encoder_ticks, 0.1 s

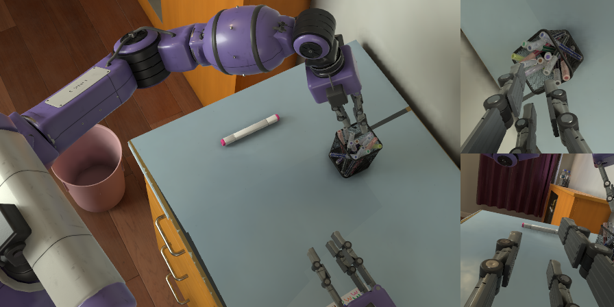R joints 87 81 -75 85 11 67 -119, 610 -145 879, 0 100 0, 100 0 0, 38. L joints 105 49 -37 74 73 -86 -75, 798 62 938, 34 -34 -87, -81 36 -46, 18. Torso joints 280. Camera 238 -331 1949, 26 38 -89, 87 -49 5
3043,2974,1190,3012,2176,2815,690,38,3247,2607,1627,2894,2875,1071,1195,18,280

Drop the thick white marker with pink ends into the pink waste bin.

3043,2974,1190,3013,2176,2814,691,38,3237,2626,1632,2946,2859,1037,1331,38,280
